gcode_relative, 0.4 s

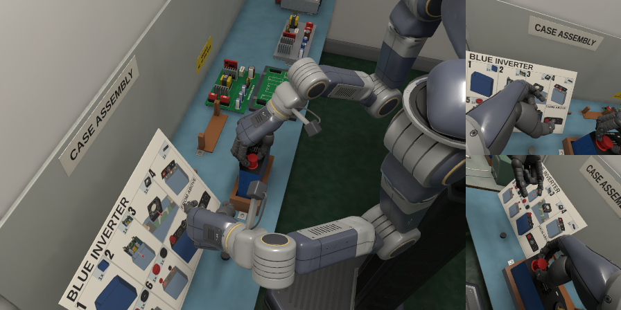R 360 49 200, 0 0 -100, 82 57 0, 18, tips 14 31 124, 24 64 125, 6 63 124, -10 40 63, -21 39 57. L 406 234 251, 20 -74 -65, -96 -27 0, 32, tips 15 -14 124, 15 -79 126, 6 -44 74, -10 -40 66, -22 -39 60. Base. Camera 253 622 950, 16 -59 -79, -96 -29 2

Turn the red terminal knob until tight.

T1 G91 G1 X-0.8 Y0.1 Z0.2 A0.1 B0.1 C-14.6 S2.6
T1 M100 (thumb) 0.9 0.7 -0.3
T1 M100 (ring) 0.1 -0.1 -2.5
T1 M100 (little) -0.1 0.1 -3.2
T2 G91 G1 X0.0 Y0.0 Z0.0 A0.0 B0.0 C0.0 S32.4
